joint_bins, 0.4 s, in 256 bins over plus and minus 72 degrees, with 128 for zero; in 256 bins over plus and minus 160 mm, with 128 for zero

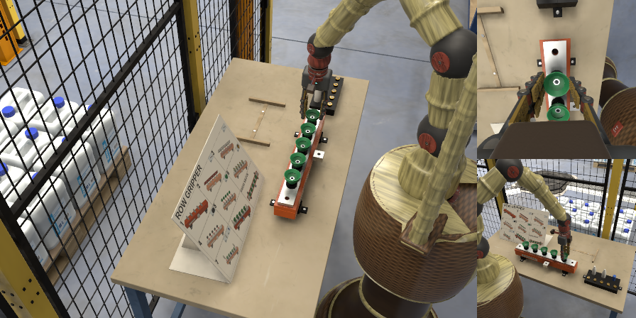R joints 19 9 40 100 0 31 52, 495 -156 960, 0 0 -100, -94 -33 0, 47. Torso joints 303. Base. Camera -142 1054 2136, 44 -54 -72, -79 -61 -2

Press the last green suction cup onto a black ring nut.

128 128 128 128 128 128 128 126 128 128 128 128
